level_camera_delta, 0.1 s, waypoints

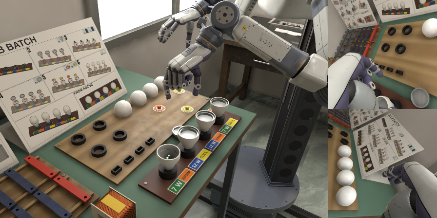R 52 371 1031, -30 94 -15, -84 -34 -43, 96, tips 15 -12 123, 21 106 124, 4 106 125, -13 107 122, -28 104 102. L 55 382 663, 3 99 -13, 96 1 27, 41, tips 15 -8 124, 15 -86 125, 6 -43 74, -10 -40 66, -21 -39 60. Base. Camera 1358, 1 55 84, 100 -1 0

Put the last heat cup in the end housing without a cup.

R500499501500500500500t500500500 L498509515497490500501t500500500i500500500m500500499r500500500l500500500 B500500500
